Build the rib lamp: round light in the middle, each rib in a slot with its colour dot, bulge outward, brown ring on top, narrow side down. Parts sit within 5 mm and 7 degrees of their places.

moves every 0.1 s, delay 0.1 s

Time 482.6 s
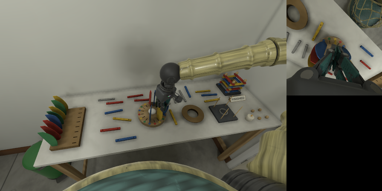C547 R521639359495600507416500446002e638545339

R500507499
R499506499
R499504500
hold
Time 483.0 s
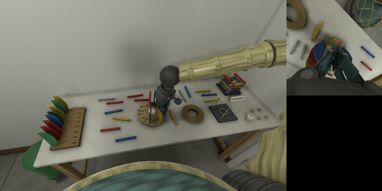C547 R521642359495600507416499446002e637546340

R500502500
hold
hold
hold
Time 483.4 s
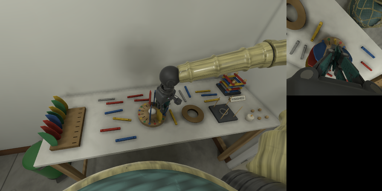C547 R521642359495600507416499446002e637546340

R500502500500500500510
R500502500500500500506
hold
hold
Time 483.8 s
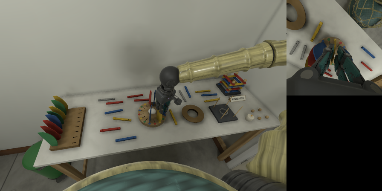C547 R521643359495600507416499446013e637546340

hold
hold
hold
hold
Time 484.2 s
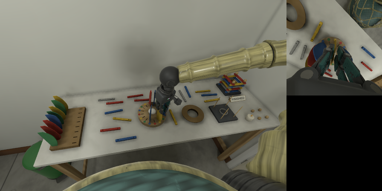C547 R521643359495600507416499446012e638546340

hold
hold
R499499500
R499496500e501501499
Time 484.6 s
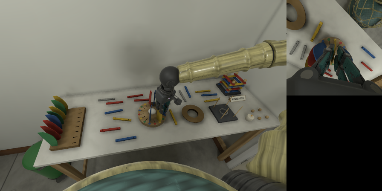C547 R521643359495600507416499446012e638546340

R499491499e501501498
R499482499
R498475499
R493475498500498500500
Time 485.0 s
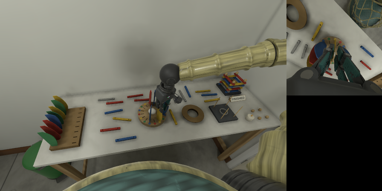C547 R521638359495600507416499446012e638545339

R487479497500497500500
R480487496500496499500
R475493494499494500500e478490516
R468497493499492500500e471491521
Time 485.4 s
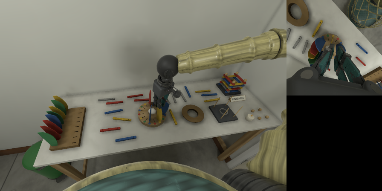C547 R515629357495600507419500442012e632538342

R463499491500491500500e464489525
R455500489500490501500e455487527
R448500488500488501500e448487529
R441500486499486501500e439489530
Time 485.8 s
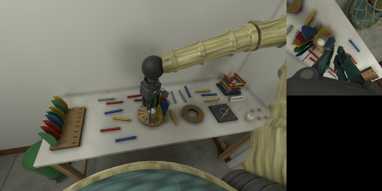C547 R497629353493600506428499431012e612533354

R436500484499485501500e433491529
R431500484500484501500e428494527
R428500483500483501500e425498524
R427500482499482501500e424500519
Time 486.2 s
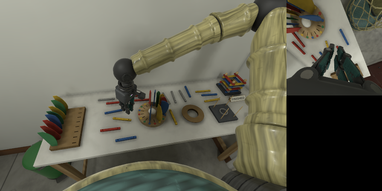C547 R473629346492600504443499418012e589530363

R427500482499482501500e425502514
R428500483499483501500e427505510
R428500483499483501500e429508506
R428500483499483501500e430511502
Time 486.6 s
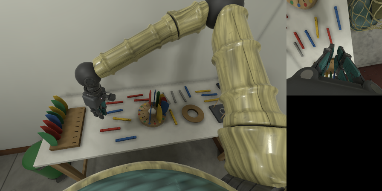C547 R438629337492600500470497405012e547531370

R429500483500483501500e433513499
R434500484500484501500e438514496
R439500485500486501500e444513493
R446501487499488501500e451513492
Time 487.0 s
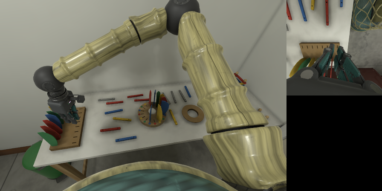C547 R408629329492600497494496400012e519537368

R453501490500489501500e458512491
R460503492500490501500e465513492
R466506493500492501500e469513492
R473508495500494501500e475511493
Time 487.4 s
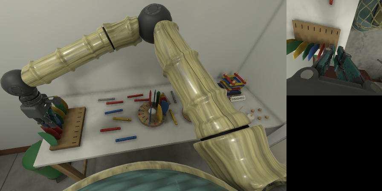C547 R388630324493600494510495401012e502542364

R479510495500495501500e481511495
R486508497500496501500
R492504499
R497501500
